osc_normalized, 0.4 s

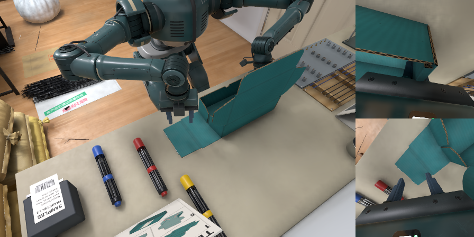R 455 -239 109, 1 6 -100, 48 88 6, 56. L 461 151 21, 37 2 -93, -1 100 2, 10. Base. Camera 819 -449 666, -53 29 -80, 50 87 -1

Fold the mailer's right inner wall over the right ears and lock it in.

[0.022, -0.089, -0.256, 0.003, -0.019, 0.418, -0.02, 0.000, 0.000, 0.000, 0.000, 0.000, 0.000, 0.86, 0.000, 0.000, 0.000]
